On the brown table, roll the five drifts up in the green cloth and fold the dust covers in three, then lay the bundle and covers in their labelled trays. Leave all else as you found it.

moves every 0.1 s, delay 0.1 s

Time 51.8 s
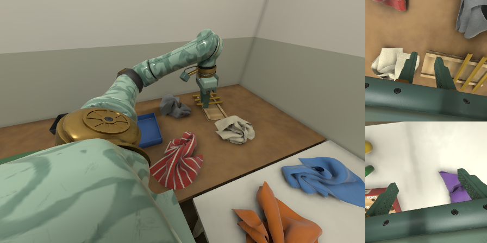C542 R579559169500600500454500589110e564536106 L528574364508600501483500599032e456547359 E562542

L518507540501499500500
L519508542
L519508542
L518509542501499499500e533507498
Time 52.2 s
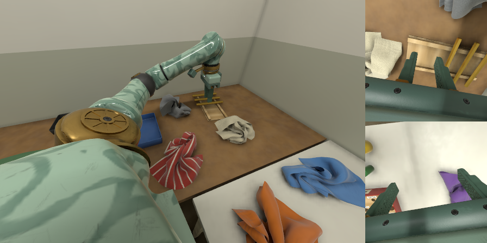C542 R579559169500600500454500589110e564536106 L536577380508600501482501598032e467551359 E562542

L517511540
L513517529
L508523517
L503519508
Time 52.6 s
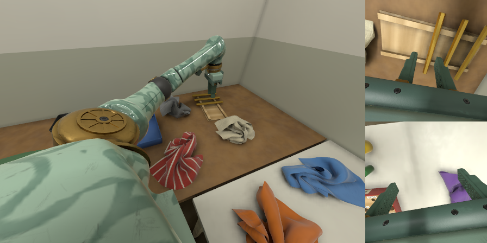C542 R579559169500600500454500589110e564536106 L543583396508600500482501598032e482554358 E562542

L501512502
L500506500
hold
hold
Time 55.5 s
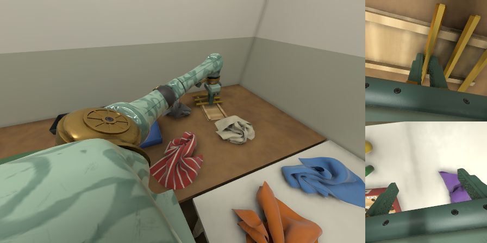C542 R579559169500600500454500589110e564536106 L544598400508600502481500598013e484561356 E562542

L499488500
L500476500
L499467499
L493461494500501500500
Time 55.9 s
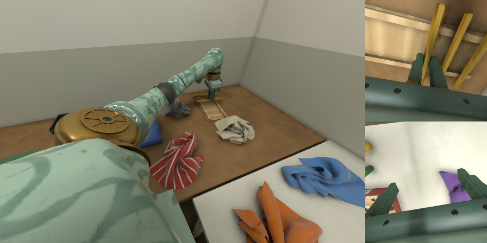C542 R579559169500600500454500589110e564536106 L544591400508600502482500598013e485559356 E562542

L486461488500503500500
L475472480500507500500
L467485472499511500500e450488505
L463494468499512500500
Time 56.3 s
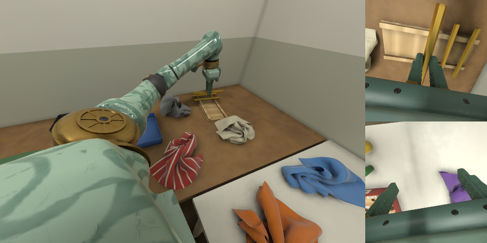C542 R579559169500600500454500589110e564536106 L536577394509600502489499599013e476552359 E562542

L462498467498511501500
L462499466498511501500
L462499467499512500500
L461499467499512500500
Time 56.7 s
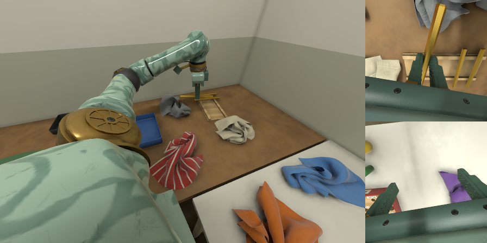C542 R579559169500600500454500589110e564536106 L520576379509600500506499600013e452546358 E562542

L461498467499511500500
L462498467499511500500
L462498468499511500500
L462498468499511500500
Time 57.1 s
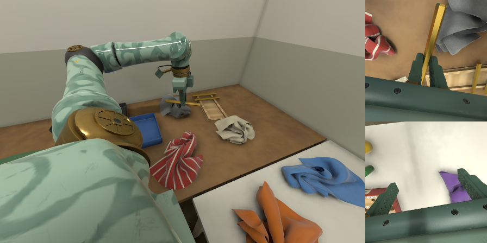C542 R579559169500600500454500589110e564536106 L503576366509600499523499597013e430528349 E562542

L462499468499512500500
L462499468499512501500e467485464
L463498468499511501500e469492463
L466498471499510500500
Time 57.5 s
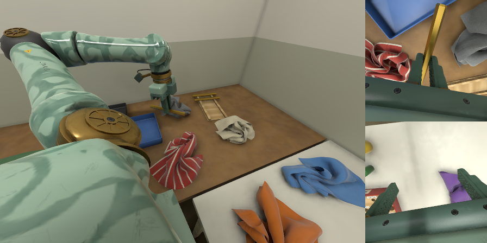C542 R579559169500600500454500589110e564536106 L487576352508600497540499592013e415517333 E562542

L472499476499508500500
L481499483499506500500
L488499490500504500500
L494500496
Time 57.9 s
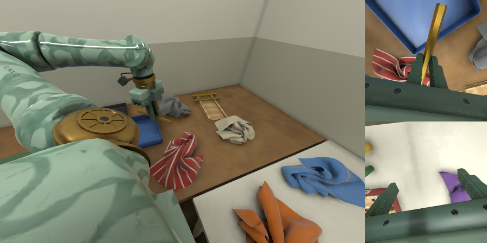C542 R579559169500600500454500589110e564536106 L476576343508600496549500587013e405516319 E562542

hold
L500499500
hold
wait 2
B499500502
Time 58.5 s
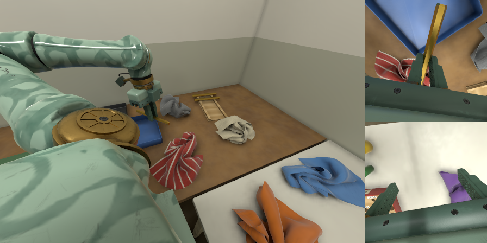C542 R579559169500600500454500589110e564536106 L475576342508600496550500587013e404516317 E562542

B498499509
B495497520
B492495531
B490494540
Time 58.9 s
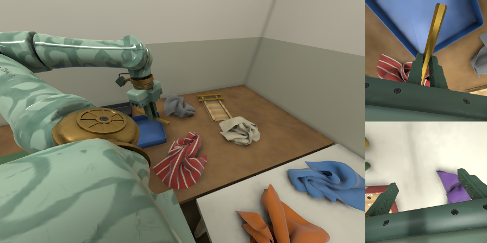C542 R579559169500600500454500589110e562536105 L475576342508600496550500587013e405516318 E562542

B488493548
B485491557
B484490563
B483489569
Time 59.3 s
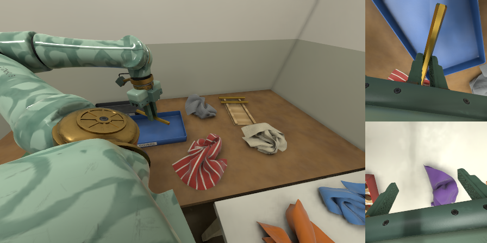C542 R579559169500600500454500589110e561536105 L475576342508600496550500587013e407516319 E562542

B481488573
B480488576
B481488578
B481487578
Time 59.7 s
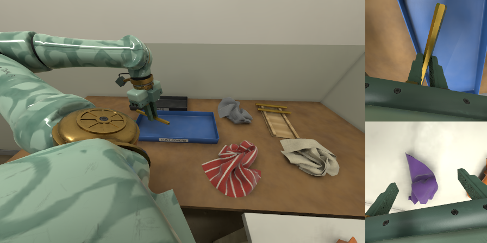C542 R579559169500600500454500589110e561536105 L475576342508600496550500587013e408516320 E562542

B481487576
B481488573
B482489569
B484490564
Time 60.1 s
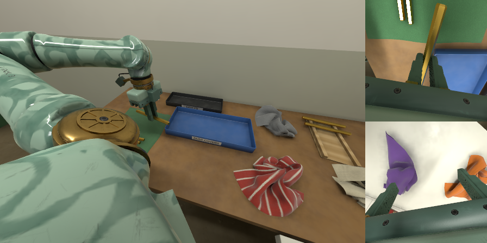C542 R579559169500600500454500589110e562536105 L475576342508600496550500587013e407516320 E562542

B486491557
B488493549
B490494541
B492495531
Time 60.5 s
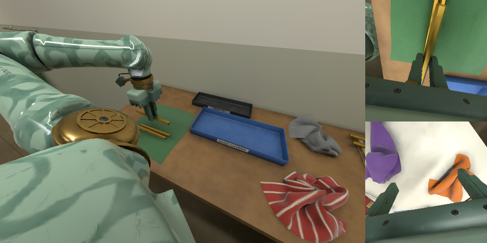C542 R579559169500600500454500589110e562536105 L475576342508600496550500587013e406516318 E562542

B494497521
B497499510
hold
hold
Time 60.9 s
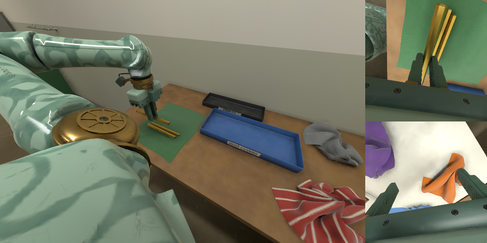C542 R579559169500600500454500589110e564536106 L475576342508600496550500587013e404516317 E562542

hold
hold
hold
hold
L500503501
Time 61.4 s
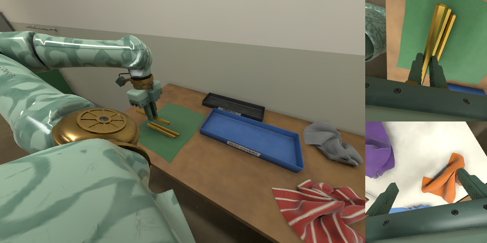C542 R579559169500600500454500589110e564536106 L475576342508600496550500587013e404516317 E562542

L501509502
L502518504500501500500
L504525506
L504530507500501500500
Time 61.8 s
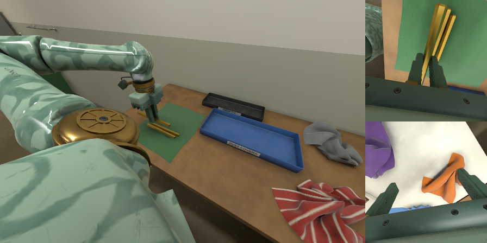C542 R579559169500600500454500589110e564536106 L476581343508600496551500586013e404517319 E562542

L503531506e505514514
L502525503500501500500e503512510
L500518501e502507506
L499511500
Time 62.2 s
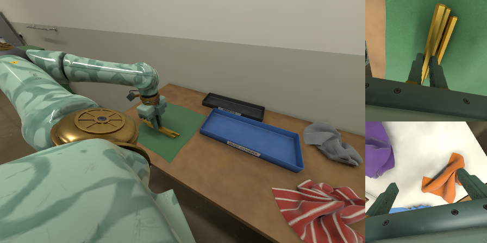C542 R579559169500600500454500589110e564536106 L478594346508600495552500585013e406523325 E562542

L499506499
L500504499
hold
L500500500
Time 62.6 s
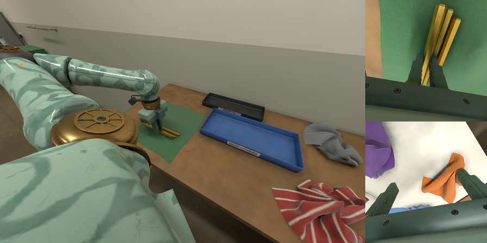C542 R579560170500600500454500589110e564536106 L478598346508600495552500585013e407524326 E562542

hold
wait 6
L500499499500500500510
L500499499500500500508
L500499500
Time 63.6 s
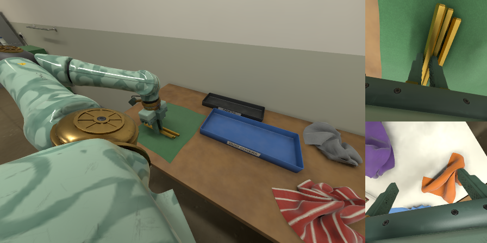C542 R579560170500600500454500589110e564536106 L478598346508600495552500585018e407524326 E562542

hold
L500500500500500500505
hold
L500499500
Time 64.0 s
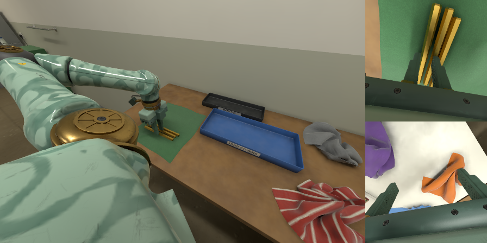C542 R579560170500600500454500589110e564536106 L478598346508600495552500585027e407524326 E562542

hold
L499497500
L499492499
L500482499
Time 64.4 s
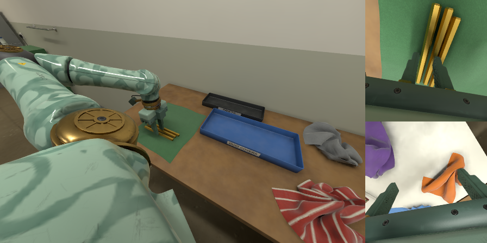C542 R579560170500600500454500589110e564536106 L478598346508600495552500585026e407524326 E562542

L500471500e499494494
L505465501500498500503
L513464503500496499500
L523470506500492498500
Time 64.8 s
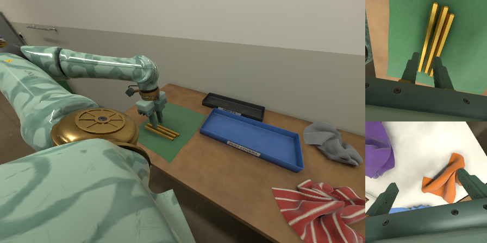C542 R579559169500600500454500589110e564536106 L479586346508600495551500586026e407520324 E562542

L532482509500487497500e519498524
L539491510499484497500e524504531
L542495511499482496500e527508532
L543496511500482496500e529514532
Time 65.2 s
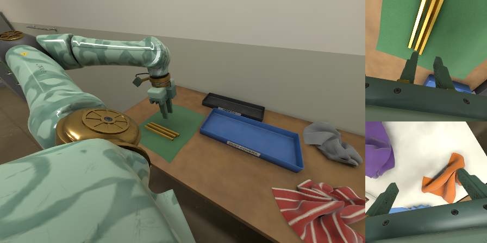C542 R579559169500600500454500589110e564536106 L492577349512599497535499594029e415519334 E562542

L543495511500483496503
L543496512500483495500
L543496511500482495500
L541496511500483496500
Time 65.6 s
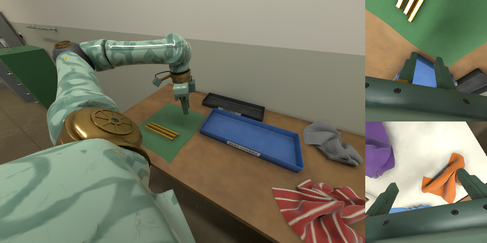C542 R579559169500600500454500589110e564536106 L511575354518598499509499600032e428526347 E562542

L536497510500486497500
L528497507501489497500
L518497504501492498500
L509498502501496499500
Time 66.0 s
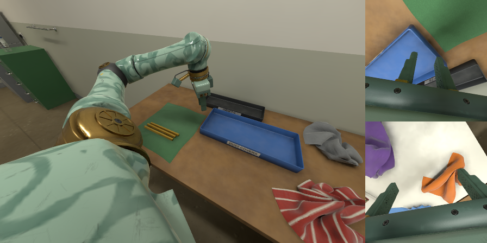C542 R579559169500600500454500589110e564536106 L526573358523597503486500599032e445542356 E562542

hold
hold
hold
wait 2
B501501495
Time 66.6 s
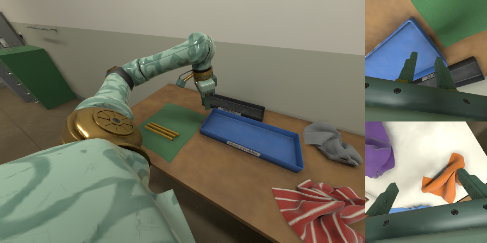C542 R579559169500600500454500589110e564536106 L529573358523597505483499599032e448545357 E562542

B504502485
B507503474
L501500500 B509505465
B511506456
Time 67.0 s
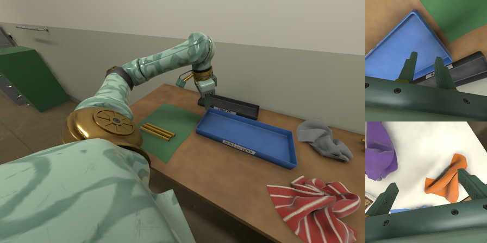C542 R579559169500600500454500589110e564536106 L529573358523597505483499599032e448544357 E562542

B514507447
B516508440
B517509434
B519509429
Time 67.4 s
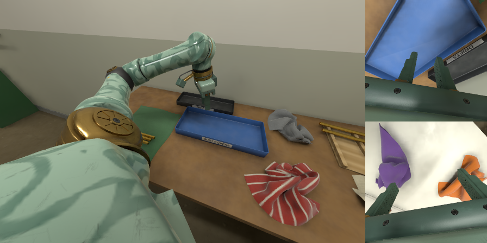C542 R579559169500600500454500589110e564536106 L529573358523597505483499599032e448545357 E562542

B520509425
B520509423
B521510422
B521510423
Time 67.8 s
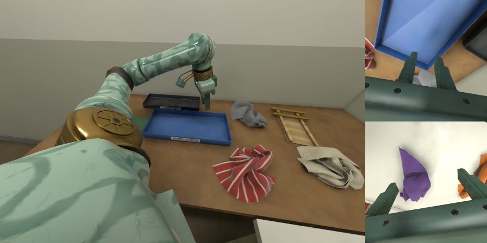C542 R579559169500600500454500589110e563536106 L529573358523597505483499599032e448545357 E562542

B520509425
B518509428
B517509433
B516508439
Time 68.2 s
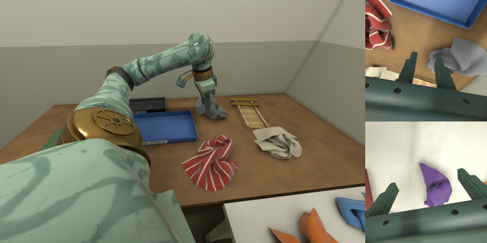C542 R579559169500600500454500589110e563536106 L529573358523597505483499599032e448545357 E562542

B514507447
B512506455
B509505464
B507503474
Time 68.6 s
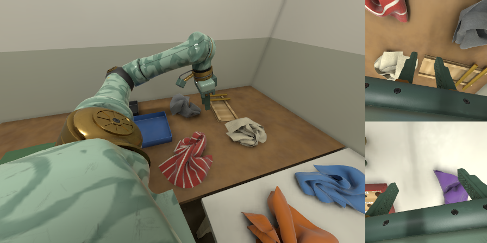C542 R579559169500600501454500589110e563536106 L529573358523597505483499599032e448545357 E562542

B504502485
hold
hold
hold
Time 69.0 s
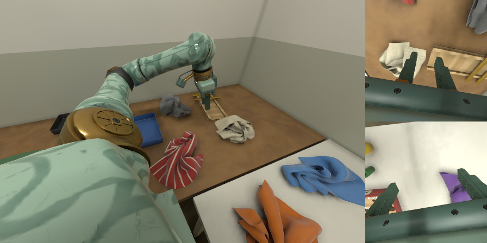C542 R579559169500600501454500589110e563536106 L529573358523597505483499599032e448545357 E562542

hold
L500500501
L500500505
L502501510
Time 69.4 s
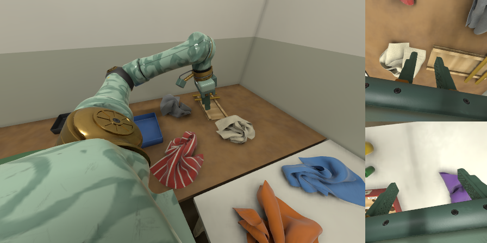C542 R579559169500600500454500589110e564536106 L529573359523597505483499599032e448545357 E562542

L504503519
L506504529
L507505538
L508506544
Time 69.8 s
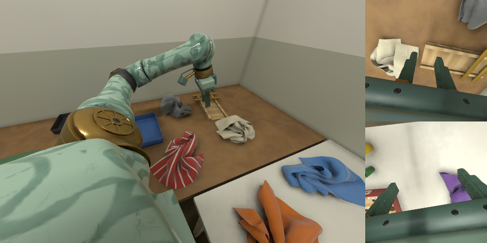C542 R579559169500600500454500589110e564536106 L531575367523597504483500599032e450547357 E562542

L509506546500499499500
L509506546
L509506546
L510506547501499500500
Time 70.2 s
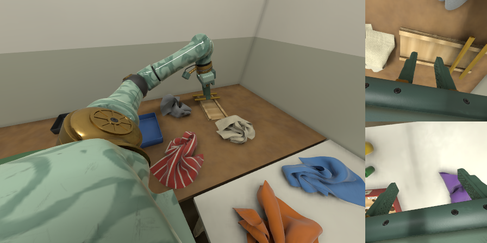C542 R579559169500600500454500589110e564536106 L535577387524597503482501598032e460552359 E562542

L510507547
L509510544
L507516532
L506521519
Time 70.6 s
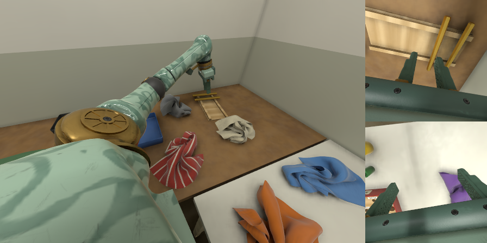C542 R579559169500600500454500589110e564536106 L539581407523597503482501598032e477554358 E562542

L503519510
L501513504
hold
L501500500
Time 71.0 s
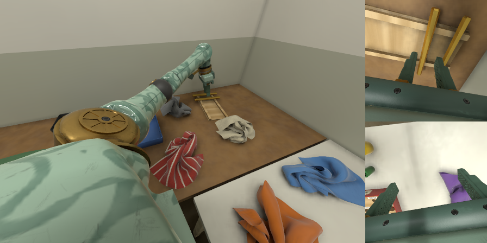C542 R579559169500600500454500589110e564536106 L541590412523597504482500598032e482556357 E562542

L500499500
hold
L500500500
L501502500
